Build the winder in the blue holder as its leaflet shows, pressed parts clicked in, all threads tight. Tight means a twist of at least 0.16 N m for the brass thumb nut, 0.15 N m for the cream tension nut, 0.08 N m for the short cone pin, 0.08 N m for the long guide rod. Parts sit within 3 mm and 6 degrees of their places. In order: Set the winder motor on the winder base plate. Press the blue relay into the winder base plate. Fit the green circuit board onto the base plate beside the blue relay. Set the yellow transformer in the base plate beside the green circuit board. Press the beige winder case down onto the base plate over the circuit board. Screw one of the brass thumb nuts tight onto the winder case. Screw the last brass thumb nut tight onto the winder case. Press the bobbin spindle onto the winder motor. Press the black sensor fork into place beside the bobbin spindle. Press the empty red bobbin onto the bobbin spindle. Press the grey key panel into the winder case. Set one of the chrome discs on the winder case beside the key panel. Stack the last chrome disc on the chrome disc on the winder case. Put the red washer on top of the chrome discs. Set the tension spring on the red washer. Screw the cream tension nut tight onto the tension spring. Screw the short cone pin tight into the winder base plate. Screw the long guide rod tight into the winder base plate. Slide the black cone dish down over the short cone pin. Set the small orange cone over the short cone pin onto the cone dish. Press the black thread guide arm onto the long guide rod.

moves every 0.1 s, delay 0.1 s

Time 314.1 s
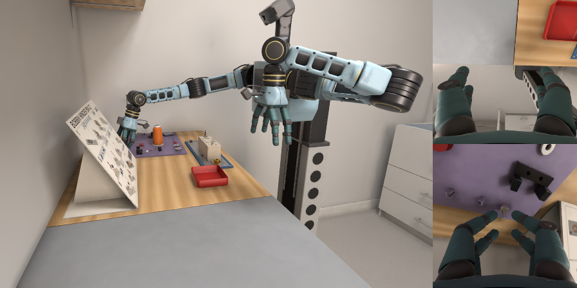C517 R402590535471594481556500417021t519481631i519518631m481519631r481481631e482531588 L543547429500600500469500595112t519566631i519434631m481434631r481566631e615514413

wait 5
Rt500506500i500495500m500495500r500505500
hold
Rt500506500i500495500r500505500
Rt500506500i500495500m500495500r500505500
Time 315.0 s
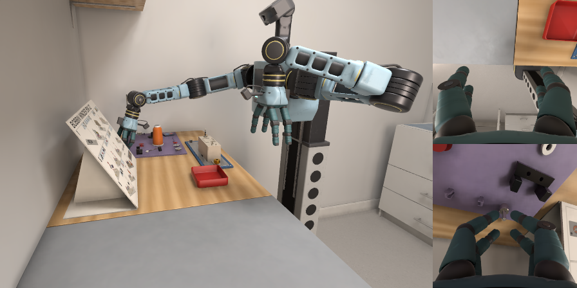C517 R402591535471594481556500417014t519485631i519516631m481516631r481484631e482531588 L543547429500600500469500595112t519566631i519434631m481434631r481566631e615514413

Rt500506500i500495500m500495500r500505500
Rt500506500i500495500m500495500r500505500
Rt500501500i500499500m500495500r500505500
Rm500495500r500505500
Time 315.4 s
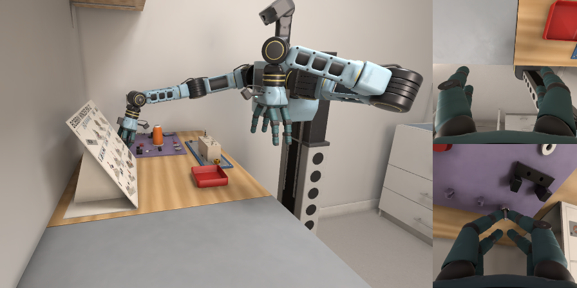C517 R402591535471594481556500417004t519491632i519511631m481511631r481490631e482531588 L543547429500600500469500595112t519566631i519434631m481434631r481566631e615514413

Ri500500499m500495500r500505500
Rt500506498i500494498m500496498r500504498
Rt500512495i500484493m500487493r500513493
Rt500517491i500475487m500479487r500521487
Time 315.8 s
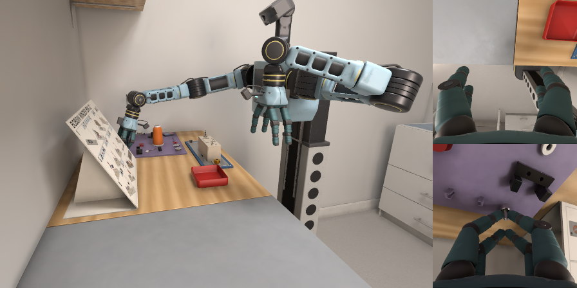C517 R402591535471594481556500417005t519490632i519512631m481507631r481493632e482531588 L543547429500600500469500595112t519566631i519434631m481434631r481566631e615514413

Rt500517491i500474486m500478486r500523486
hold
hold
R501490501500499500500i500474485
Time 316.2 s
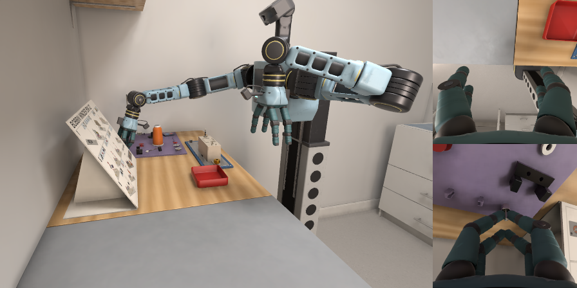C517 R402591535471594481556500417001t519493631i519510631m481505630r481495630e482531588 L543547429500600500469500595112t519566631i519434631m481434631r481566631e615514413

R504479501500498499500
R514468499499494499500
R528463497499490500500
R546464494500484500500
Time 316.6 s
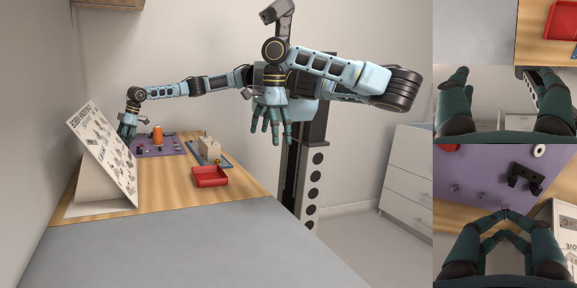C517 R404584535473594479559499419001t519493631i519510631m481505630r481495630e482529590 L543547429500600500469500595112t519566631i519434631m481434631r481566631e615514413

R562469492500480500500
R572476491500476499500
R577480490500473499500
R579483490500471499500
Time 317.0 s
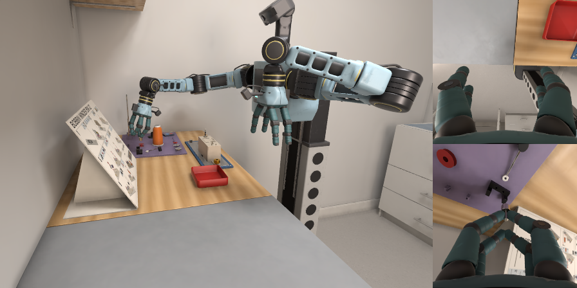C517 R423574531476594474575500434001t519493631i519510631m481505630r481495630e483527604 L543547429500600500469500595112t519566631i519434631m481434631r481566631e615514413

R580484489500469499500
R580485489500468498500e505495517
R580485489500468498500
R580484489501468498500
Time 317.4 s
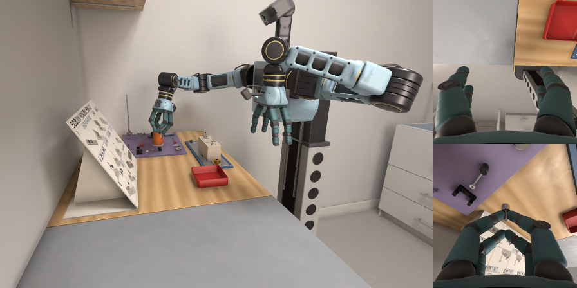C517 R449569526486594468593501463001t519493631i519510631m481505630r481495630e486527614 L543547429500600500469500595112t519566631i519434631m481434631r481566631e615514413

R580484488500468499500
R580484488500469499500
R579485488500470499500
R576488489500473499500
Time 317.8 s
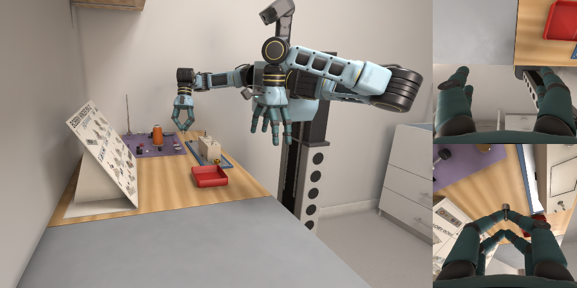C517 R475564521498594465600501496001t519493631i519510631m481505630r481495630e487525615 L543547429500600500469500595112t519566631i519434631m481434631r481566631e615514413

R571492490500477499500
R561501492500481499500
R551508493500485499500
R535516496500489499500
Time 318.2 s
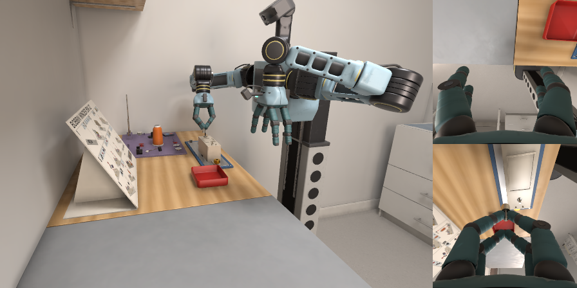C517 R497562517506594466598501521001t519493631i519510631m481505630r481495630e485526611 L543547429500600500469500595112t519566631i519434631m481434631r481566631e615514413

R521518498500493499500
R510515500500496499500
R504509501
hold
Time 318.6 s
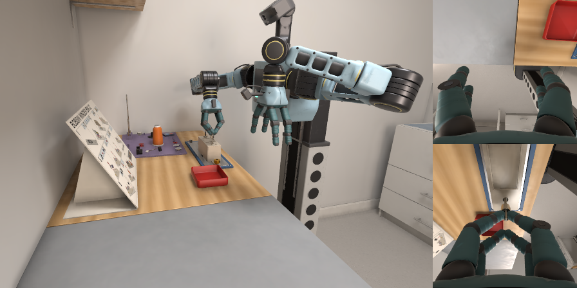C517 R504567515510594467596500529001t519493631i519510631m481505630r481495630e485529608 L543547429500600500469500595112t519566631i519434631m481434631r481566631e615514413

hold
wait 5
R501502500
R501503500501499500500
R501504500
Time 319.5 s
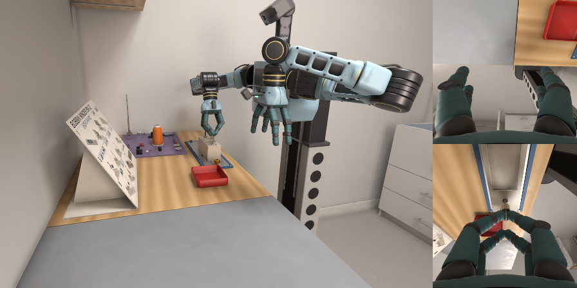C517 R504568515510594467596500529001t519493631i519510631m481505630r481495630e485529608 L543547429500600500469500595112t519566631i519434631m481434631r481566631e615514413

R500503500
R500502501
R500502501
R501502501
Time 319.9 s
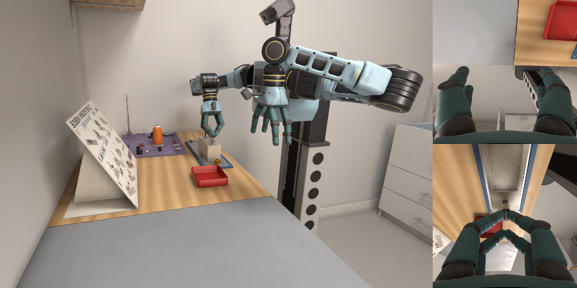C517 R504569515511594468595499530001t519493631i519510631m481505630r481495630e485530607 L543547429500600500469500595112t519566631i519434631m481434631r481566631e615514413

R501502501
R501502501
R501502501
hold
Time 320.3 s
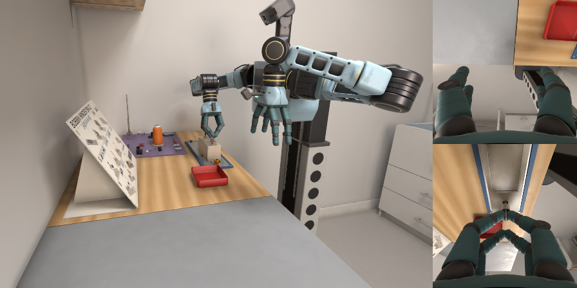C517 R504570515511594468595499530001t519493631i519510631m481505630r481495630e485530607 L543547429500600500469500595112t519566631i519434631m481434631r481566631e615514413

hold
hold
R500501502499501501500
R500502502t500515492i500473484
R500504502
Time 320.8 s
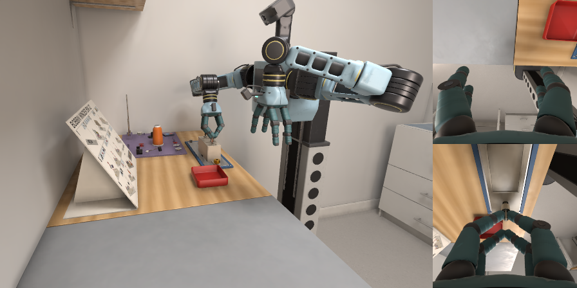C517 R504571515510594468595500530001t519493631i519510631m481505630r481495630e485530607 L543547429500600500469500595112t519566631i519434631m481434631r481566631e615514413

R500505501
R500505501
R501504501
R501504502
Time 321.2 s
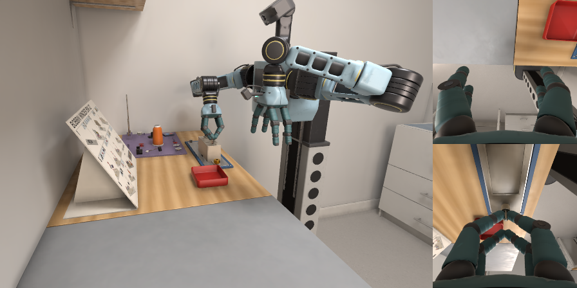C517 R504572515510594467596500529001t519493631i519510631m481505630r481495630e485531608 L543547429500600500469500595112t519566631i519434631m481434631r481566631e615514413

R501505502
R501506502e500499501
R501508501
R500508501
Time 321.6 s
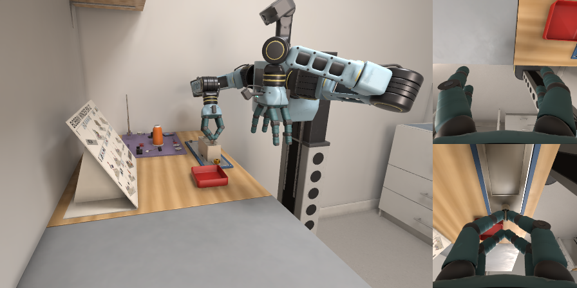C517 R504573515509594467596501529001t519493630i519510630m481505630r481495630e485531608 L544547429500600500469500595112t519566631i519434631m481434631r481566631e615514413

R500508501
Rt500517492i500475487
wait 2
R500503501t500524486i500465476m500469477r500532476
R500498501t500523487i500467479m500470479r500530478
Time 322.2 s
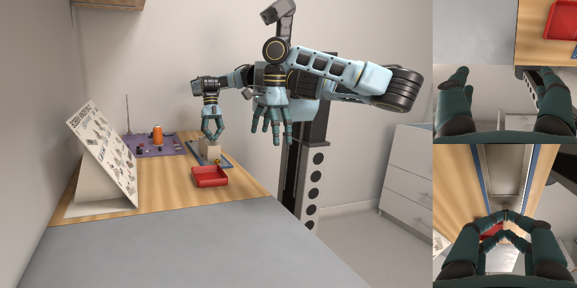C517 R504573515509594468596501529000t518493630i519510630m481505630r481495630e485530608 L544547429500600500469500595112t519566631i519434631m481434631r481566631e615514413

R500497501t500508496i500488494m500489494r500511494
Rt500499500i500501500m500501500r500498500
R501498502t500496500i500503500m500504500r500496500
Rt500495500i500505500m500505500r500495500
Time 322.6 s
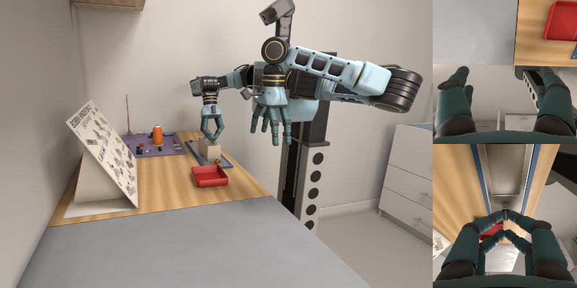C517 R504573515510594467596500529004t518491631i519512631m481506630r481493630e485530608 L543547429500600500469500595112t519566631i519434631m481434631r481566631e615514413

Rt500493500i500507500m500508500r500492500
Ri500505500m500507501r500493501
Ri500501501
Rm500503501
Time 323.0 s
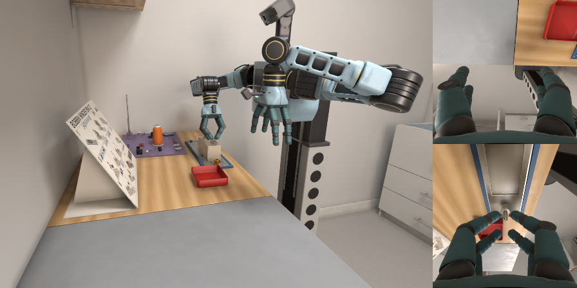C517 R504572515510594467596500529017t518485631i519517631m481514630r481486631e485530608 L543547429500600500469500595112t519566631i519434631m481434631r481566631e615514413

Ri500499500r500498500
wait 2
R501488501t500488500i500512500m500513500r500488500
R498476501500501499500t500477500i500523500m500523500r500477500
R485467504501507500500
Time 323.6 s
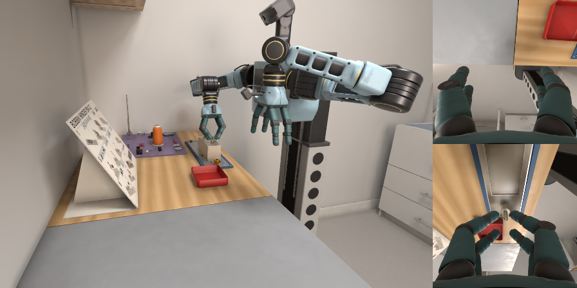C517 R504572515510594467596500529021t518481631i519518631m481518631r481482631e485530608 L543547429500600500469500595112t519566631i519434631m481434631r481566631e615514413

R469468507502515500500t500488500
R449480511502524500500
R435493513503530500500
R426506516504536500500
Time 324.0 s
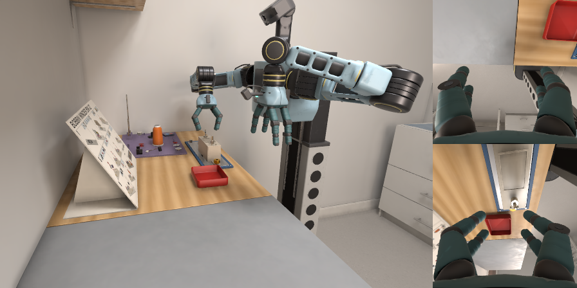C517 R496562517506594468599500516061t518461631i519538631m481538631r481462631e484525610 L544547429500600500469500595112t519566631i519434631m481434631r481566631e615514413

R424512516504539500500m500501500
R423516516505542500500
R423517516505544500500
R423517516505545500500
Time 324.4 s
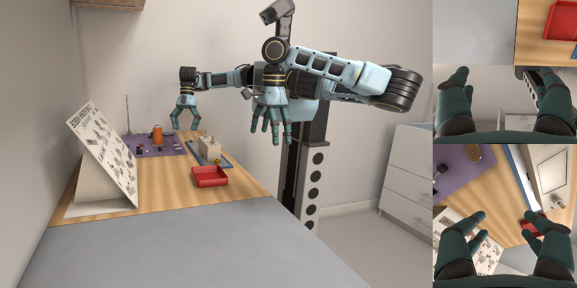C517 R471565523494596472597498475062t518461631i519539631m481539631r481461631e486525613 L543547429500600500469500595112t519566631i519434631m481434631r481566631e615514413

R423517516505545499500
R423517516504544499500e493498477
R424518515504542498500
R428519514503538499500
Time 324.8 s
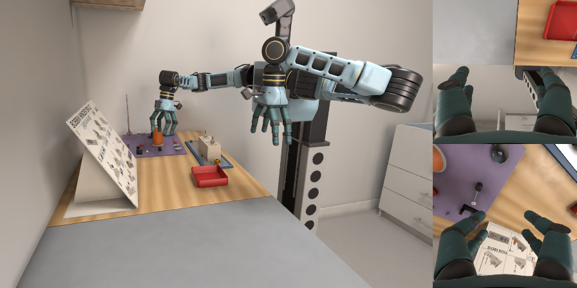C517 R446571529486598483573498431062t518461631i519539631m481539631r481461631e484525608 L543547429500600500469500595112t519566631i519434631m481434631r481566631e615514413

R434521513502534499500
R445524511502528500500
R456526510501522500500
R471526507501516500500
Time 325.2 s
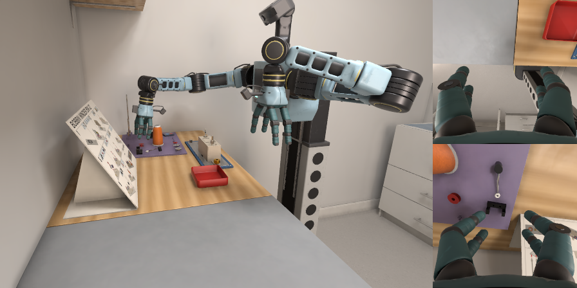C517 R423577534484598492540499408062t518461631i519539631m481539631r481461631e481525597 L543547429500600500469500595112t519566631i519434631m481434631r481566631e615514413

R482523505501511501500
R492517502
R497510501500503501500
hold
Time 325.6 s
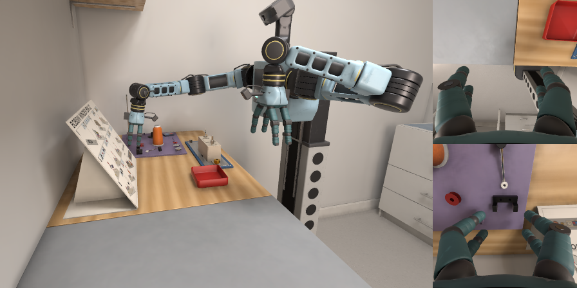C517 R415585536484599495526500403062t518461631i519539631m481539631r481461631e481527590 L543547429500600500469500595112t519566631i519434631m481434631r481566631e615514413

hold
hold
hold
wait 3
R502505501500500501500
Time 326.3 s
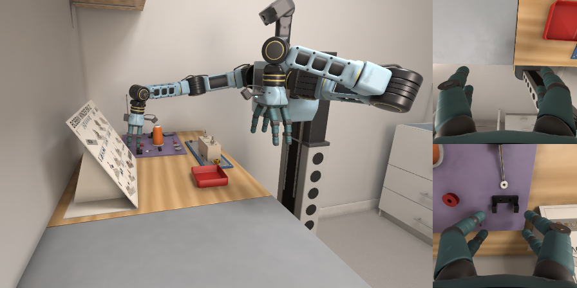C517 R415586536484599495525500403062t518461631i519539631m481539631r481461631e481528589 L543547429500600500469500595112t519566631i519434631m481434631r481566631e615514413

R503511500
R503515500500499501500
R502516501
R501514501
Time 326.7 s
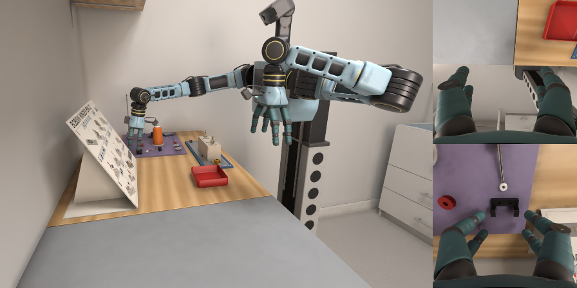C517 R415589535483598496525500403062t518461631i519539631m481539631r481461631e481529589 L543547429500600500469500595112t519566631i519434631m481434631r481566631e615514413

R501512501500500500500
R501508501
R501505501
hold
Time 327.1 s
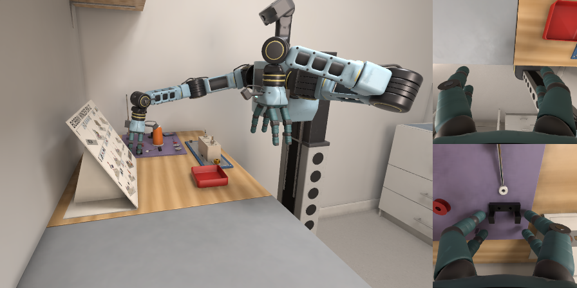C517 R415593535483598496525500403062t518461631i519539631m481539631r481461631e482531589 L543547429500600500469500595112t519566631i519434631m481434631r481566631e615514413

hold
hold
Rt500512500i500488500m500488500r500512500
hold
Rt500512500i500488500m500488500r500512500
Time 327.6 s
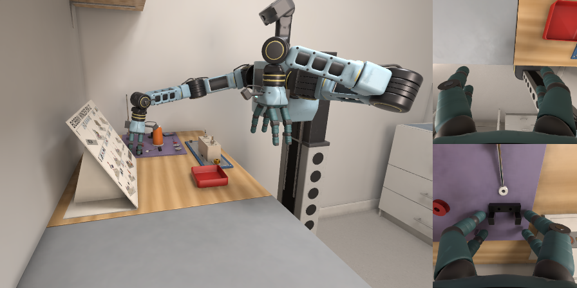C517 R415594535483598496525500403057t518464631i519537631m481537631r481463631e482531589 L543547429500600500469500595112t519566631i519434631m481434631r481566631e615514413

Rt500505499i500492499m500492499r500508499
Rt500518494i500471490m500475491r500525491
Rt500530488i500454478m500460479r500539480
Rt500533485i500449472m500461476r500539476
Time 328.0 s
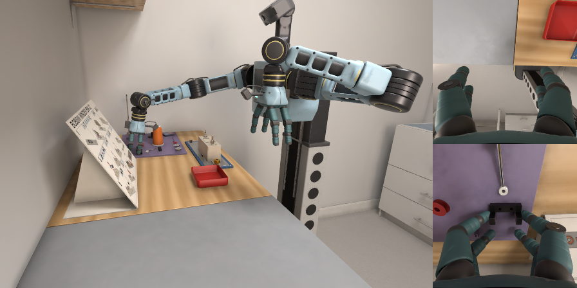C517 R415594535483598496525500403045t518471631i519532631m481521630r481479629e482531589 L543547429500600500469500595112t519566631i519434631m481434631r481566631e615514413

Rt500534485i500448470m500475484r500525484
Rt500536484i500446468m500477485r500523485
Ri500447469
hold
Rt500535485i500448470m500478484r500522485
R501498501t500534486i500449472m500479486r500521486
R501489501500497500500
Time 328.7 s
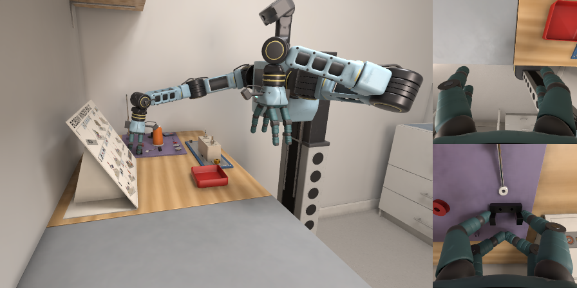C517 R415594535483598496525500403043t518473630i519531631m481505624r481495624e482531589 L543547429500600500469500595112t519566631i519434631m481434631r481566631e615514413

R504478501500492500500
R513467500500477500500t500533487i500450473m500480487r500520487
R525461498500462500500
R535463497500450500500t500532487i500450474
